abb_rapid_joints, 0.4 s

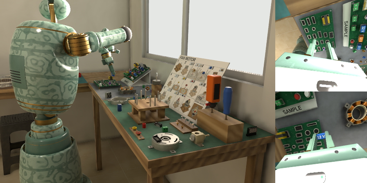R joints 113 8 -107 93 -128 98 85, 530 -19 116, 28 -16 -95, -50 -87 0, 27. L joints 96 18 -70 72 128 -134 -47, 598 115 180, 0 1 -100, 53 -84 -1, 34. Torso joints 240. Base. Camera -635 -1240 389, 74 63 -24, 65 -76 -1
T_ROB_R: MoveAbsJ [112.8,8.1,-106.9,93.2,-127.7,98.4,85.4], vmax, fine, tool0;
T_ROB_R: g_MoveTo 26.6;
T_ROB_L: MoveAbsJ [96.3,18.2,-69.7,71.9,128.3,-134.4,-46.7], vmax, fine, tool0;
T_ROB_L: g_MoveTo 34.2;
Set_torso [240.0];
Set_base [0.0,0.0,0.0];

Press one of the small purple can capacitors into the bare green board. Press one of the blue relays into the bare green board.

T_ROB_R: MoveAbsJ [107.9,-0.8,-107.9,90.3,-130.7,98.2,92.4], vmax, fine, tool0;
T_ROB_R: g_MoveTo 1.0;
T_ROB_L: MoveAbsJ [96.3,18.1,-69.7,72.0,128.2,-134.4,-46.8], vmax, fine, tool0;
Set_base [0.2,0.2,0.0];
